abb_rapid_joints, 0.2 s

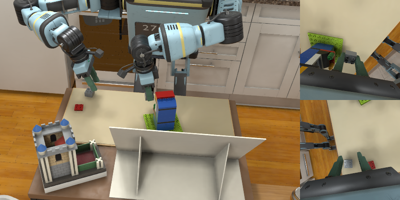R joints 104 70 -75 122 101 -77 -40, 418 -259 82, 0 37 -93, 100 1 1, 44. L joints 130 -2 -105 82 105 -88 2, 461 -46 85, -3 18 -98, -98 -20 -1, 31. Torso joints 400. Base. Camera 1503 -28 956, -76 -1 -65, -6 100 5
T_ROB_R: MoveAbsJ [103.6,70.3,-75.4,122.2,100.7,-76.9,-40.3], vmax, fine, tool0;
T_ROB_R: g_MoveTo 44.5;
T_ROB_L: MoveAbsJ [130.2,-2.3,-104.6,81.9,105.1,-87.8,2.4], vmax, fine, tool0;
T_ROB_L: g_MoveTo 30.7;
Set_torso [400.5];
Set_base [0.0,0.0,0.0];

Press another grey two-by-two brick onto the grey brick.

T_ROB_R: MoveAbsJ [101.2,76.6,-77.1,124.7,99.5,-71.4,-38.2], vmax, fine, tool0;
T_ROB_L: MoveAbsJ [126.9,-9.2,-105.9,66.2,104.8,-90.4,-4.2], vmax, fine, tool0;
T_ROB_L: g_MoveTo 0.5;
Set_torso [402.9];
